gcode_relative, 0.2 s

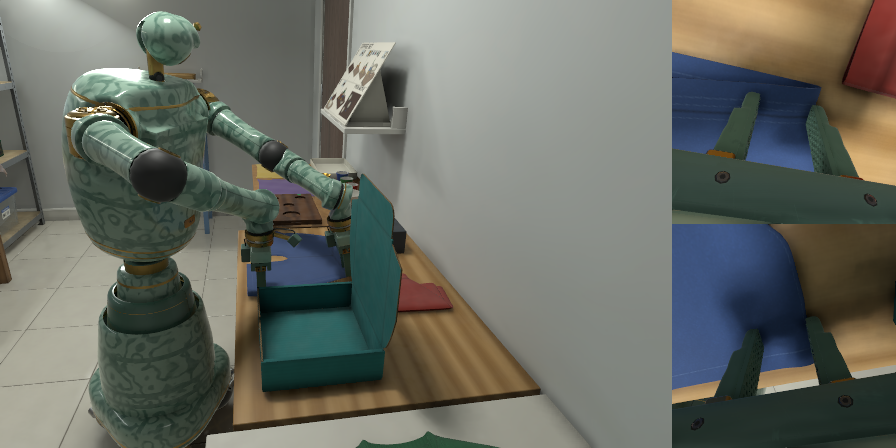R 435 -176 14, 0 0 -100, 37 -93 0, 38. L 623 -17 16, 16 8 -98, 38 -93 -1, 42. Base. Camera 780 -1086 572, -16 91 -37, 98 19 4

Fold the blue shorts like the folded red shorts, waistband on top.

T1 G91 G1 X0.3 Y1.3 Z1.0 A0.0 B0.0 C0.0 S32.0
T2 G91 G1 X-0.6 Y0.8 Z1.0 A0.0 B0.0 C0.0 S32.0
